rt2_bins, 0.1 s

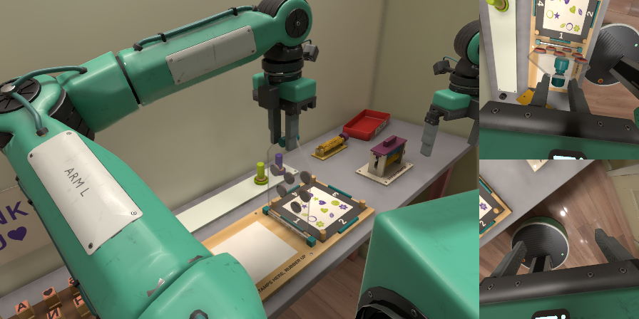R 465 -275 177, 0 0 -100, 0 -100 0, 110. L 495 93 247, 0 0 -100, -91 -41 0, 29. Camera 2 282 518, 84 -17 -51, -24 -97 -7

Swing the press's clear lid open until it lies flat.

0 128 128 128 128 128 128 0 128 128 129 128 128 128 174
